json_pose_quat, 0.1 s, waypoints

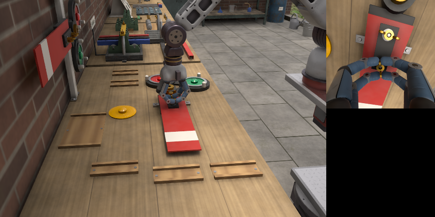R 901 53 42, 0 0 -100, -97 -26 0, 1, tips 18 -10 131, 18 7 131, -18 8 131, -18 -8 131. Base. Camera 1018 1017 522, -7 -88 -47, -100 9 -1
{"arm": {"position": [0.901, 0.053, 0.042], "rotation": [0.002, 0.793, -0.609, -0.001], "gripper": 0.001, "thumb": [0.018, -0.010, 0.131], "index": [0.018, 0.007, 0.131], "middle": [-0.018, 0.008, 0.131], "ring": [-0.018, -0.008, 0.131]}, "base": [0.000, 0.000, 0.000]}

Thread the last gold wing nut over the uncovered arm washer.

{"arm": {"position": [0.902, 0.053, 0.059], "rotation": [0.002, 0.924, -0.382, 0.000], "gripper": 0.007, "thumb": [0.018, -0.013, 0.129], "index": [0.018, 0.011, 0.130], "middle": [-0.018, 0.012, 0.130], "ring": [-0.018, -0.012, 0.130]}, "base": [0.000, 0.000, 0.001]}
